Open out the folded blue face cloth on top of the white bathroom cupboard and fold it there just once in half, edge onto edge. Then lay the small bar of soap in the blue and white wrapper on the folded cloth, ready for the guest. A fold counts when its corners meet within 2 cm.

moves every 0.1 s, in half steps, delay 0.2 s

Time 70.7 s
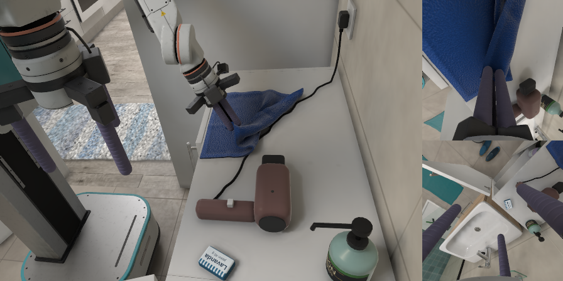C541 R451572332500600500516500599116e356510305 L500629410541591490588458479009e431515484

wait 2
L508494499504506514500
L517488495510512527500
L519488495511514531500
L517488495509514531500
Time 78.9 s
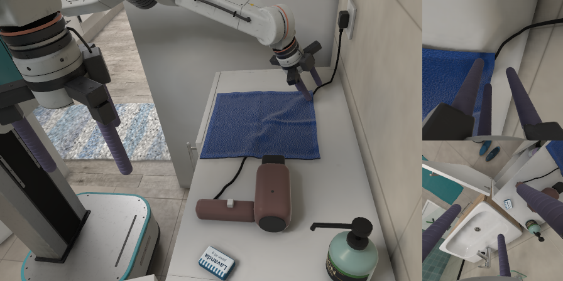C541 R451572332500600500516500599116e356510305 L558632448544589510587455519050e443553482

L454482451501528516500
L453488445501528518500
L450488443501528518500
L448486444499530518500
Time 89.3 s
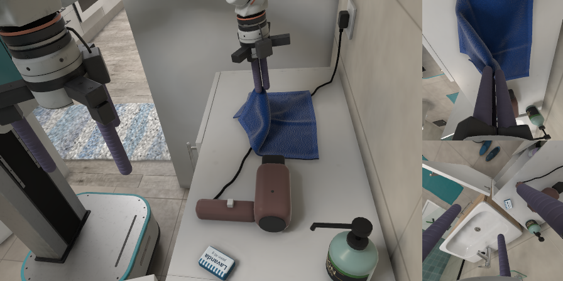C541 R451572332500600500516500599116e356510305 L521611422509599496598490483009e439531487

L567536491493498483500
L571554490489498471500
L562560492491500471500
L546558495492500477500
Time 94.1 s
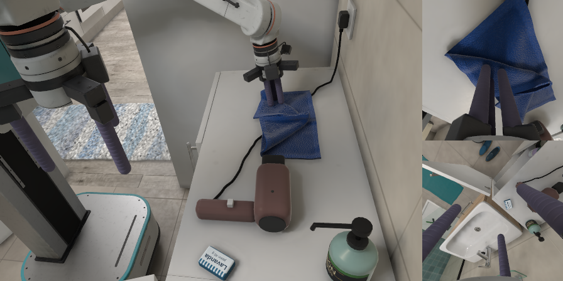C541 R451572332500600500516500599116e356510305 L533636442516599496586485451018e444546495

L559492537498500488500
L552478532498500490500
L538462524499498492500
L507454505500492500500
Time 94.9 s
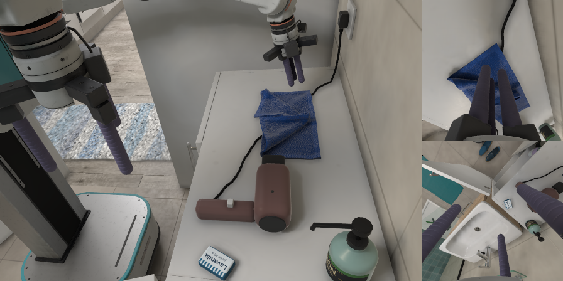C541 R451572332500600500516500599116e356510305 L547626450521598496589479459018e444550492

L434480468502474524500
L439490471498476514500e495478509
L443496475497478505500e495464533
L446500478494480501500
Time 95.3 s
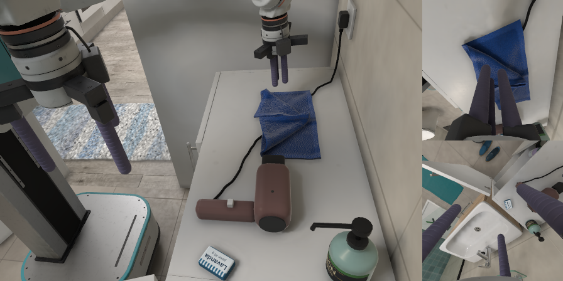C541 R451572332500600500516500599116e356510305 L533621443505600499597494477018e443545489

L448502478493480495500
L450506478492480491500
L447508474492480489500
L443508473490478487500
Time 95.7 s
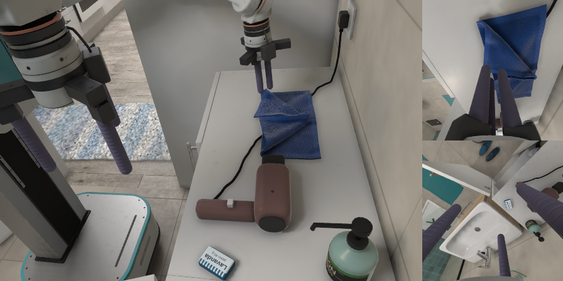C541 R451572332500600500516500599116e356510305 L521622438508600496599491493018e441534497

L443508473490478485500
L461506482494486491500
hold
hold
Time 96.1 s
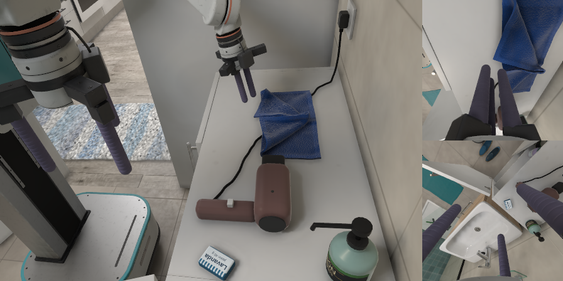C541 R451572332500600500516500599116e356510305 L510624432519598492598481509018e436522502

L500500500
hold
hold
hold
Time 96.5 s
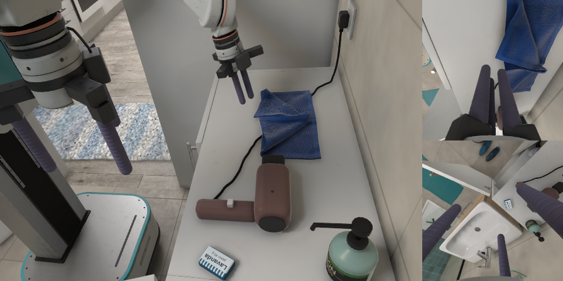C541 R451572332500600500516500599116e356510305 L509625432520598492598481510018e435521502

L502500498492486501500
L505504495485472505500
L507506495483468507500
L505506493485468505500e503508508
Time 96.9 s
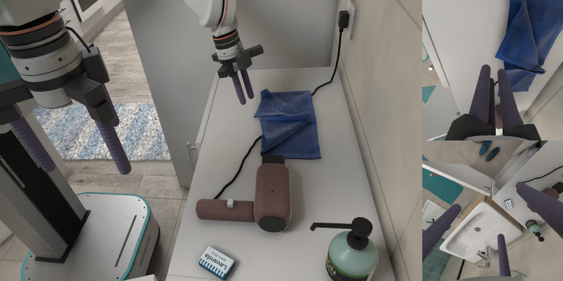C541 R451572332500600500516500599116e356510305 L510625431519598489597483518018e435521502

L505504493485468505500
L505502495483468505500
L505502495483468505500
L507506493485468505500
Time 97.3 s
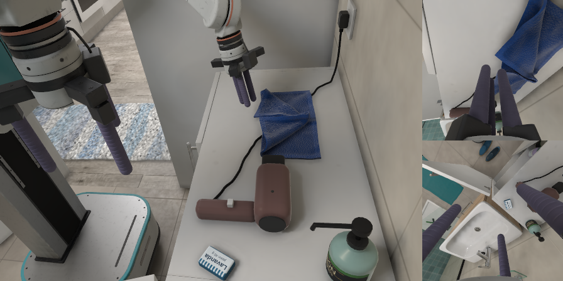C541 R451572332500600500516500599116e356510305 L511626430519597482590491543018e436522504

L507506495485468505500
L503502493482468503500
L503502495482468503500
L505504495485468505500
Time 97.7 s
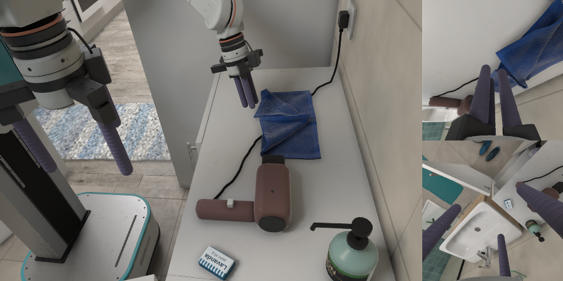C541 R451573332500600500516500599116e356510305 L513628428521594475576501565018e436522504

L507506493485468507500
L507506493485468505500
L503506495483468505500
L501508496485470505500
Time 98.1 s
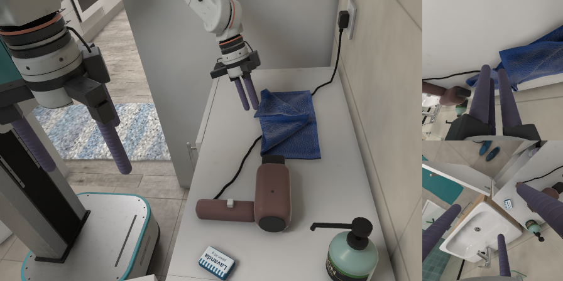C541 R451572332500600500516500599116e356510305 L515629427524592469557513581018e436522504

L503520495490480502500
L505530493494490501500e511522492
L508524489e511524492
L514508484e508518489
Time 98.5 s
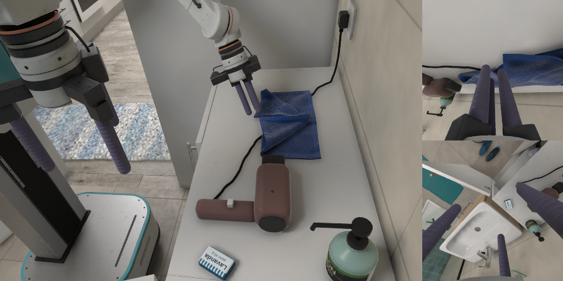C541 R451572332500600500516500599116e356510305 L516633426528589465540522589018e436521502

L516500475497500496500e510518484
L522498470495498495500
L527496465495500495500
L530498461495500497500
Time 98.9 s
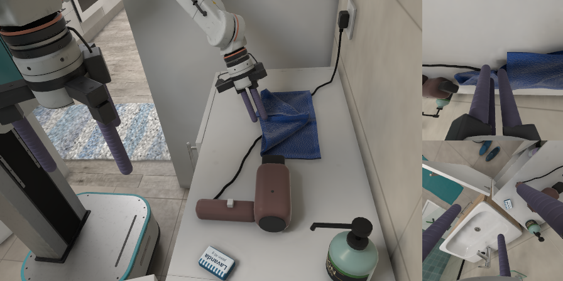C541 R451572332500600500516500599116e356510305 L519635421529588463540524589018e438526500

L532498460495500497500
L530498461495500495500
L530498461495500495500
L530498461495500495500
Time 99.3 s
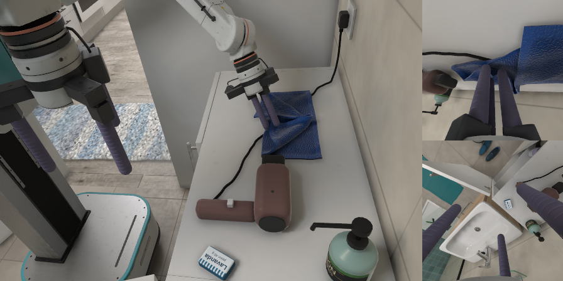C541 R451572332500600500516500599116e356510305 L527635412531586460540526588018e440532494

L532498460495500495500
L532500460495500495500
L530498461493500495500
L528496461493500495500
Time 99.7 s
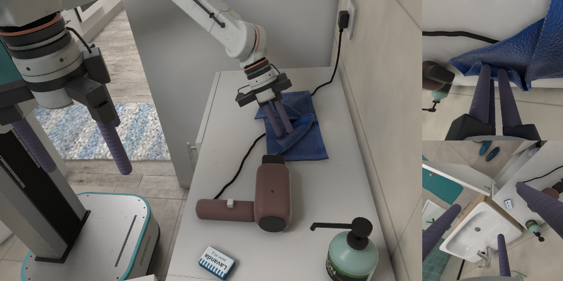C541 R451573332500600500516500599116e356510305 L534635403534584457541527587018e442540488

L530496461495498495500
L532498460495498495500
L532498460495500495500
L529494465495500495500
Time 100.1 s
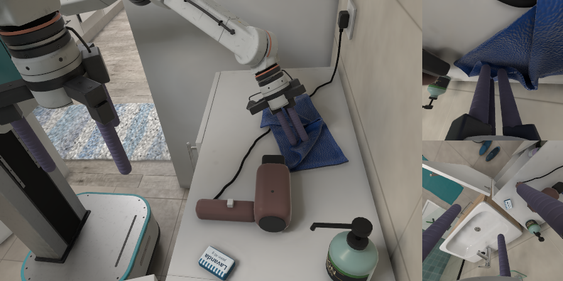C541 R451572332500600500516500599116e356510305 L541635394537581454542530586018e443550480

L514466484
L495436507500500498500
L473438533513504504500
L452462552528506508500
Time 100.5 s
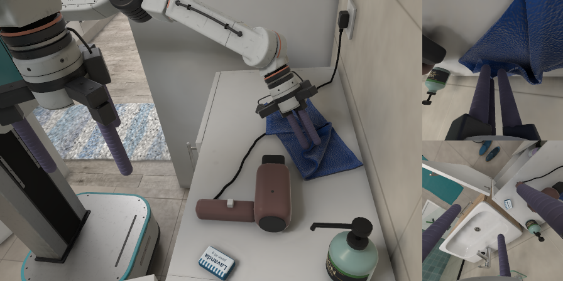C541 R451573332500600500516500599116e357510305 L546630389539579452542531585018e441558471

L445476560532506511500e493438517
L445484564534506513500e488448516
L446488567534508513500
L442488568534508511506
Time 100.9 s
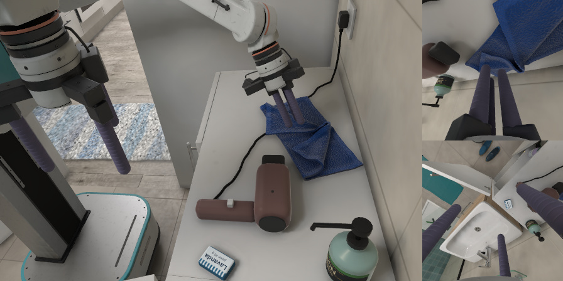C541 R450572332500600500516500599116e356510305 L536622400532589467544517588018e440541477

L439492571530508511500
L435502573522510511514
L434514578516512510500
L432520580511514508508
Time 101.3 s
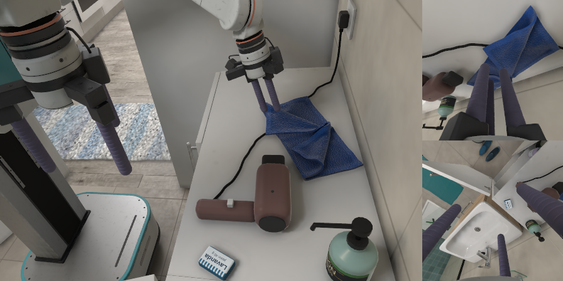C541 R451572332500600500516500599116e356510305 L524620414524596486549500587029e437528481

L430522580509514507500e489464567
L435520573507514507500e488472563
L459514545505508507500e491486534
L484506515503502504500e499498508
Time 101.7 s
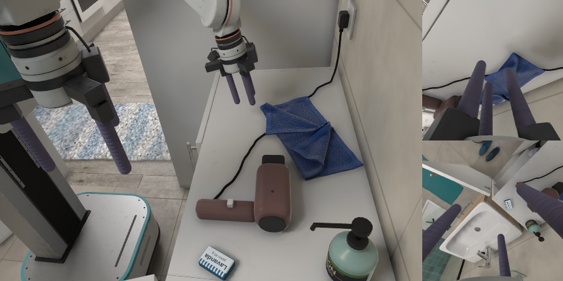C541 R451572332500600500516500599116e357510305 L509624431518598492558496581040e434517494

hold
hold
hold
hold
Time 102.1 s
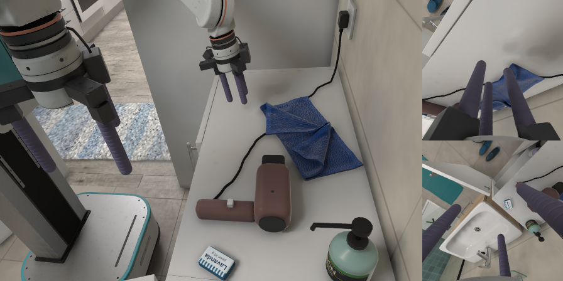C541 R451572332500600500516500599116e356510305 L506626435516598493560496580040e432515498

L498498502
L500500502
hold
hold
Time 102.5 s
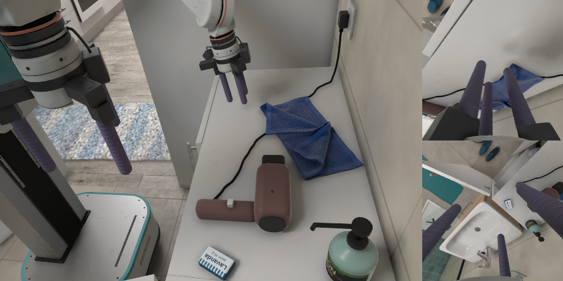C541 R451572332500600500516500599116e356510305 L506626435516598493560496580040e432515498

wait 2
L529498505488508500495
L561500512474516502490
L574502520470518501500
L574502520470520501492
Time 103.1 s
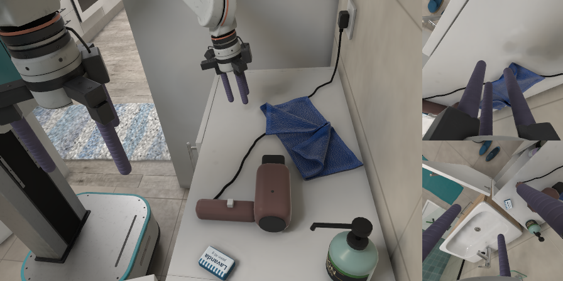C541 R451572332500600500516500599116e356510305 L508626435516598489562498578040e434518501

L572500517470520501500
L567506513471518499500
L562526508480510499500
L553546502490504500500
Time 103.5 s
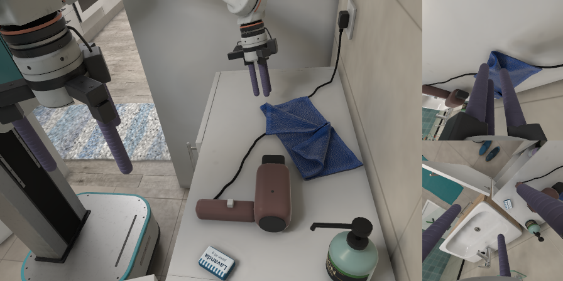C541 R451572332500600500516500599116e356510305 L525626439510593466573516566025e440536512

L532552497496502499500
L512544496
L502526498
L498510502
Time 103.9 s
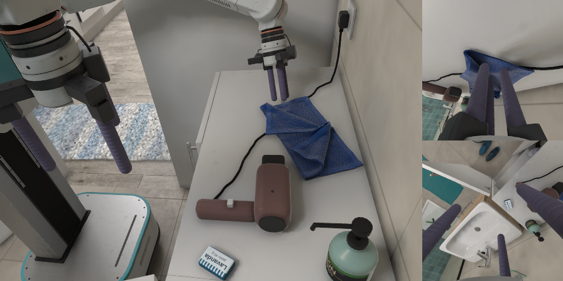C541 R451572332500600500516500599116e356510305 L536635440508589456577523560025e444553507

L496502515
L497500529502500500500
L500502535e499506518
L501502532e497504521
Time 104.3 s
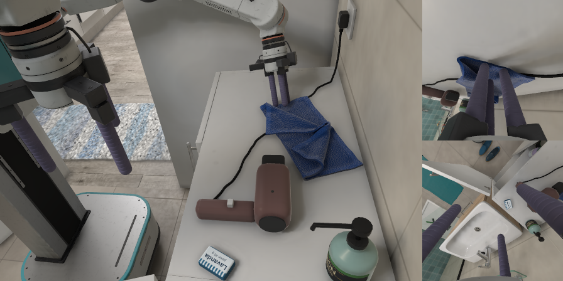C541 R451572332500600500516500599116e356510305 L537638441509589456577523560025e444555507

L497500533502502502500e497502517
L494502535504504501500
L493502534504504499500
L493502534504504499500
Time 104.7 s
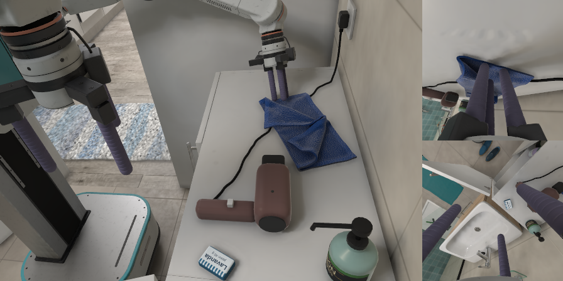C541 R451572332500600500516500599116e356510305 L537638448508590456577522560025e444555512

L491500534504506501500
L487500532506508501500
L482502527506512501500
L477502522508518501500
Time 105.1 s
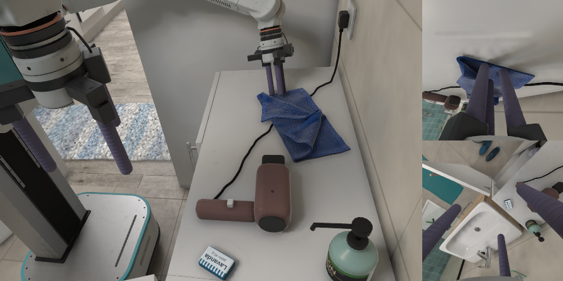C541 R451572332500600500516500599116e356510305 L536639456506591458579521558025e443554516

L474500516508520501500
L474502512508520501500
L475502508508520501500
L471500509510520500500
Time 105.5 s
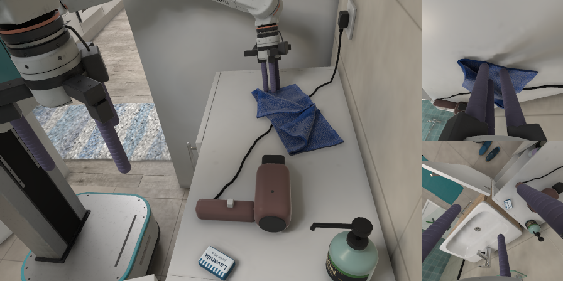C541 R451572333500600500516500599116e356510305 L531639461502593463585518549025e442553518

L469502507510518500500
L473500506508516501500
L484496503504510499500
L494486499502504500500
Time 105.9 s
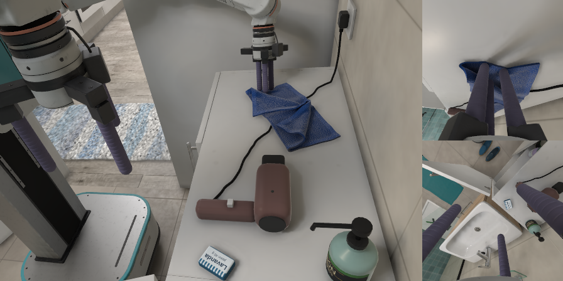C541 R451572332500600500516500599116e356510305 L526639463497595469592515537025e442550519

L495458497e497486505
L491432493500498500503
L471442484504490497500
L453464473507482495507
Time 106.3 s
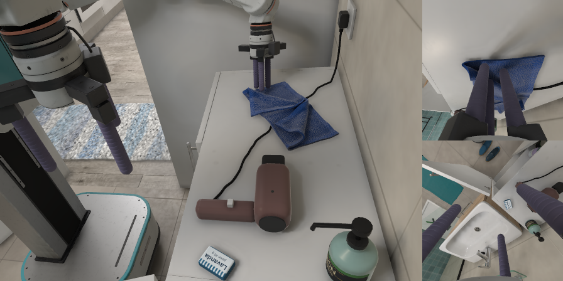C541 R451572332500600500516500599116e356510305 L524635463495596471593514533025e441547521

L441480463509478492500
L434488458511474490500
L428494453511472490504
L423494452511472492500e475426470
